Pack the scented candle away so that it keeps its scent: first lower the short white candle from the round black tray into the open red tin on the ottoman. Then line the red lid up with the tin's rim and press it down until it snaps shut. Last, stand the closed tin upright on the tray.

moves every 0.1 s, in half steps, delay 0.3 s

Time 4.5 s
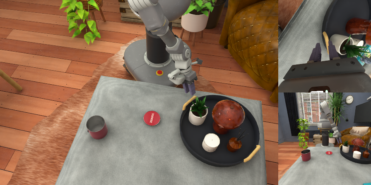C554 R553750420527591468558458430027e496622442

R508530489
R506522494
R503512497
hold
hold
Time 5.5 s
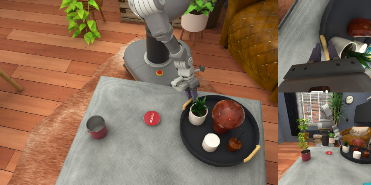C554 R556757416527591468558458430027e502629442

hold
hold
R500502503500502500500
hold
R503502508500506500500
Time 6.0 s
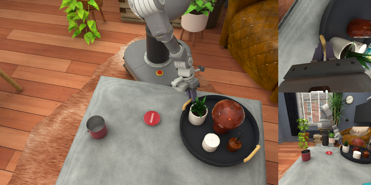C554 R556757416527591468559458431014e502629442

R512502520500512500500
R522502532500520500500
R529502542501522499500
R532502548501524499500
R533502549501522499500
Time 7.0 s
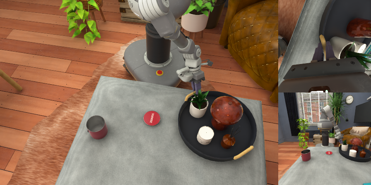C554 R564757427518591462543458421014e506633442

hold
hold
hold
R503504503503500497514
hold
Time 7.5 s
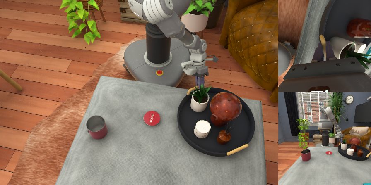C554 R568757434514591460534458416014e510638443

hold
hold
R500502500
hold
R499498501
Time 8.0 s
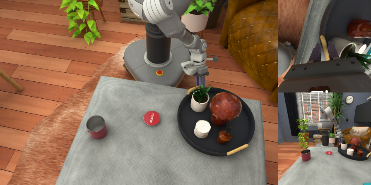C554 R569757435515591461534458416028e510638443

R496482510
R493460518
R486436531499496501500
R479418536499490504500
R473408519499478507500
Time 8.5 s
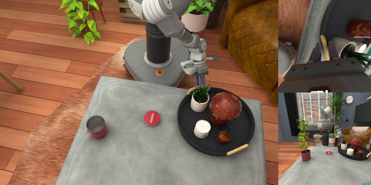C554 R568755436515591461534458416028e509637443

R472404495497466511500
R473404473496458516500
R473408465496456518500
R474416461495454517500
R477424458495454517500
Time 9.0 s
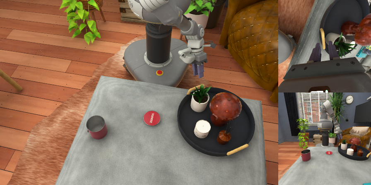C554 R563737439517591462547459422028e505621440

R480434458493456516500
R481444456492456514500
R481456456490456513500
R483464455490456513500
R484474454489456511500
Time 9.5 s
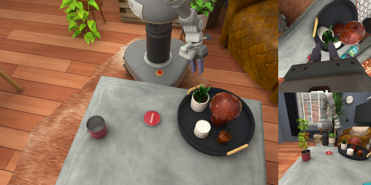C554 R559719431518591463575463445028e508594441

R487480453487456510500
R487490453486456511500
R488494452485456510500
R490502453485456510500
R490508453485456507500
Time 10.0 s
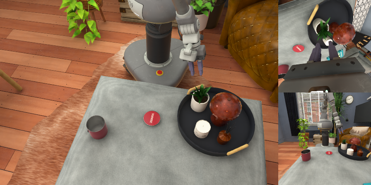C554 R555712420523590462592468479028e509582445

R491514452485456507500
R492520453483456506500
R494524452483456506500
R494528452483456506500
R495532451482456504500
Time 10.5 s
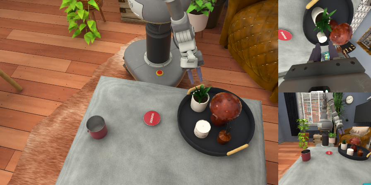C554 R553713410530587461596473511028e506584444

R495538451482456504500
R497542452480456503500
R498544453482456502500
R498546453482458502500
R498546453482458502500
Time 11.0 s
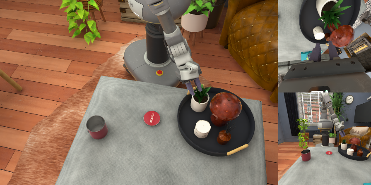C554 R552720400539584462587480545028e499594442

R499548452480458503500
R498548453480456503500
R498546453482458502500
R495544456482460502500
R494536463486468500500
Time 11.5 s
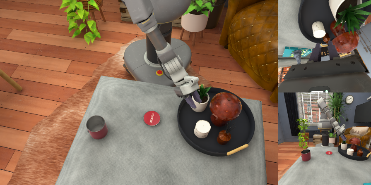C554 R552729389549580465567490573028e487613443

R495528473489476500500
R498516484
hold
hold
hold
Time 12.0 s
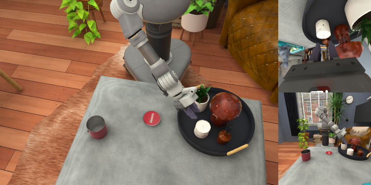C554 R552737381557577471546500589028e479638450

R510512496500500500540
R518524490500500500540
R527534487500500500540
R528536486500500500540
R530536484500500500533
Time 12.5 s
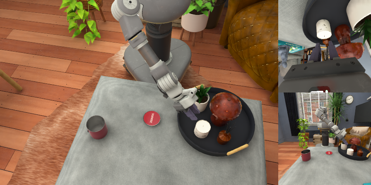C554 R552738380557577471545500589028e479640451

R528536483
R527536484
R525534486
R522532488
R520530488
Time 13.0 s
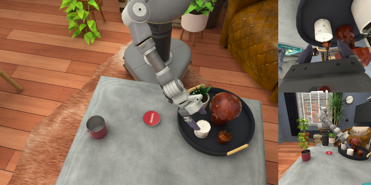C554 R559746377557577471545500589082e488649451

R517530491
R514528491
R511520494e531508500
Re517500497
hold
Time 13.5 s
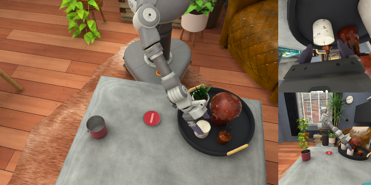C554 R563752375557577471545500589082e499657453

hold
hold
R500502500500500500460
R500502500500500500460
R500502500500500500460
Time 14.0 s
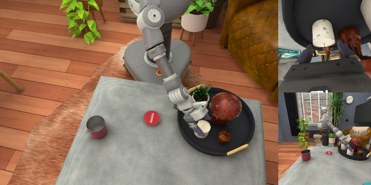C554 R564754374557577471545500589082e503658453

R500502500500500500460
R500502500500500500490
R500502500500500500490
R499500499500500500490
R484484499
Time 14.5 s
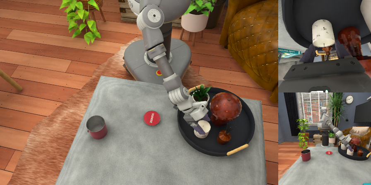C554 R564754374557577471545500589066e503658453

R469466500
R448442499
R431430502500502500500
R411430505500508500500
R394438508500514500500
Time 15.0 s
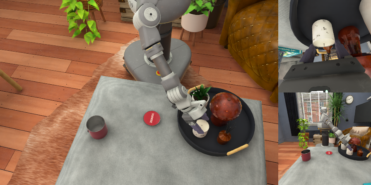C554 R561750374557577470546500589066e499656452

R378454510501520499500
R367468510501526499500
R360478511501532499500
R359482513500534500500
R357482514501534501500
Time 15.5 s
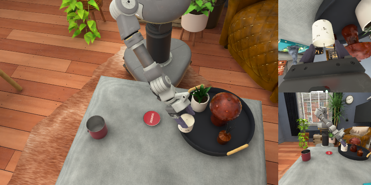C554 R540737375554577465554500584066e477640451

R357484514501534501500
R357484511500534500500
R357486511500536500500
R356486513500540500500
R356486513500542500500
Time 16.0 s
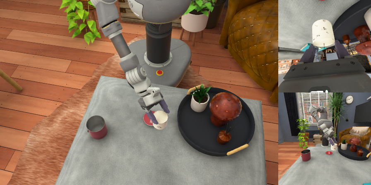C554 R510733378544577453573500568066e459630459

R356486513500544500500
R357488514500546500500
R360490514501546501500
R364492513500548503500
R370492513500548503500
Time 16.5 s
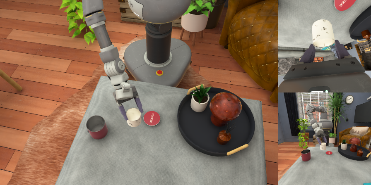C554 R478729380528576442590500543066e447623467

R374494511499548501500
R383494511500546500500
R394494511500542500500
R415496509500534500500
R436498508501526501500
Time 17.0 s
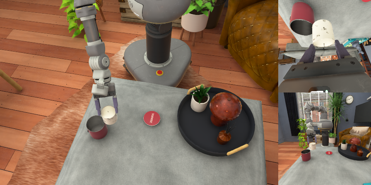C554 R450728382506577436600500509066e443616471

R462500505500516503500
hold
hold
hold
hold
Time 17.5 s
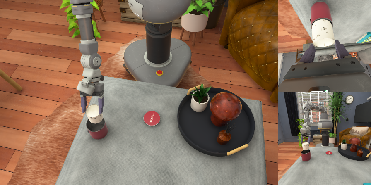C554 R434727384492577436599500488066e443614470

hold
R498506482500500497500
R497516466
R497532463
R498548476
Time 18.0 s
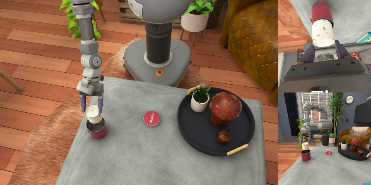C554 R434727384491577436599501487066e444613470

R498558490
R500562497
R500558500
R500550500
R500540500
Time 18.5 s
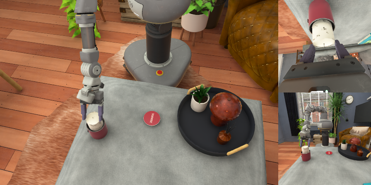C554 R433735378492577436599499487066e447624468

R500530500
R500520503
hold
hold
R500500500
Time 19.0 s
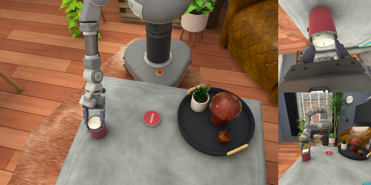C554 R433745378492577436599499487066e449636469

hold
hold
hold
R500502500500500500528
hold
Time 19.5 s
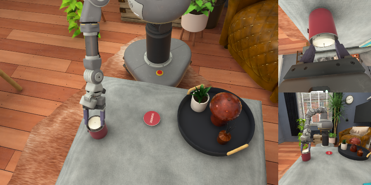C554 R433746378492577436599499487066e449637469

hold
hold
hold
hold
R501492504
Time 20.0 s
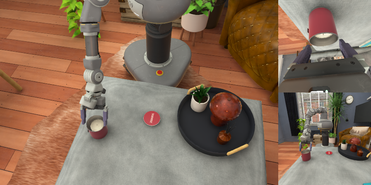C554 R433746378492577436599499487094e449637469

R504478516
R519468529501502499500
R544468543504502499500
R573484549507504499500
R595510546510506498500
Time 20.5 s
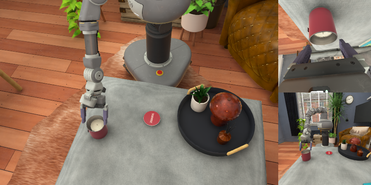C554 R434742380492577436599499487094e447631469

R608532538513508498500
R615544531514508497500
R616546530514510497500
R616546530514508497500
R616544533513508498500
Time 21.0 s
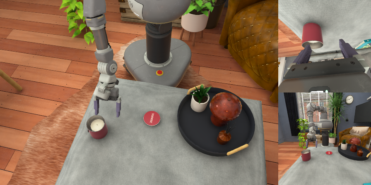C554 R451743389491580441599499483094e452621462

R616544533513508498500
R618544531513508498500
R616544530514508497500
R613544530514508497500e590522468
R609540528511508497500e586518475
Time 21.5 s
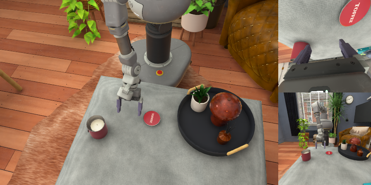C554 R476752396489586450597499477094e471622450

R594536524510506498500e578518481
R575528520507506499500
R547520512506504500500
R524510507
R509506503501500499500
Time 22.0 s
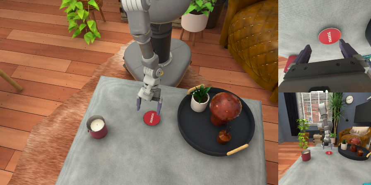C554 R499761402488590458596499471094e490626443

hold
hold
hold
R499516493
R496528487
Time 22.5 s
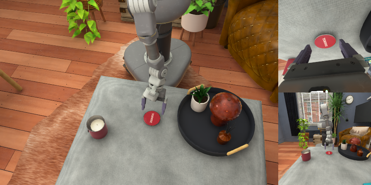C554 R503762403488591460595499470094e496628442

R494538480501498501500
R491538477
R494530477
R493518476
R491508475
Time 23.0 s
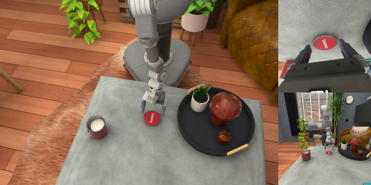C554 R503767401488591460595500470094e497632443

R493504476
R497502483
R497502492
hold
hold
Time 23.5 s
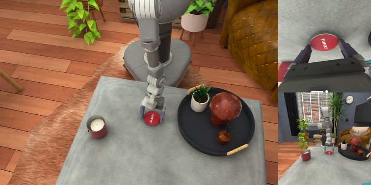C554 R501770396488591460596500471094e500636444

hold
R500502500500500500460
R500502500500500500460
R500502500500500500460
hold
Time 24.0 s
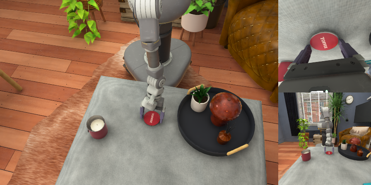C554 R501770395488591460596500471094e501637444

hold
R500502500500500500490
R499498499500500500490
R491482497500500500490
R480462495
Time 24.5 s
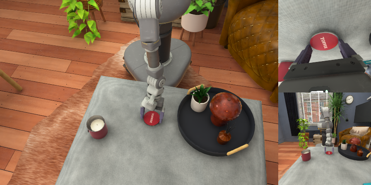C554 R501770395488591460596500471089e501637444

R463436492
R446418486
R426412484
R411418480
R395432476
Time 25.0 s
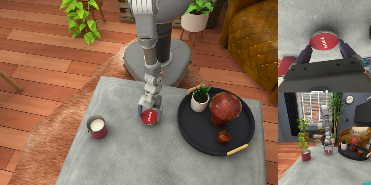C554 R497762394488591460596500471089e498631443

R385448474
R377462472
R374474472
R372478470
R374480472
